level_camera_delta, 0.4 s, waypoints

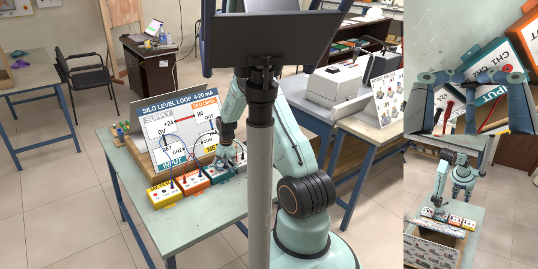R 92 861 1035, 1 100 -1, -78 1 62, 24, tips 0 -20 133, 18 10 133, -17 9 133. Base. Camera 907, -1 54 84, 100 2 0

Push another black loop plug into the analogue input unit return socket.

R499487500500499499499t500500499i499500500m500500500 B500500500
